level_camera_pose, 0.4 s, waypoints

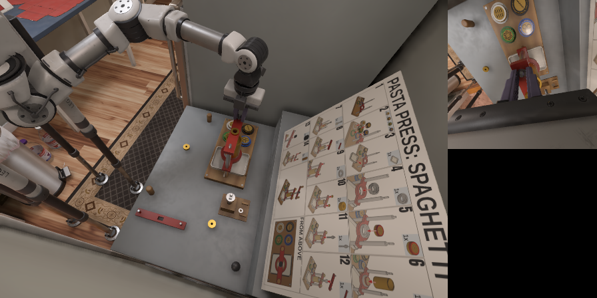R 84 516 466, 0 100 1, 93 1 -37, 15. Camera 753, 5 84 54, 100 -6 0
R521629366500600501593501463015

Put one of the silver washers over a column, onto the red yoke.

R521629366500600501593501463030
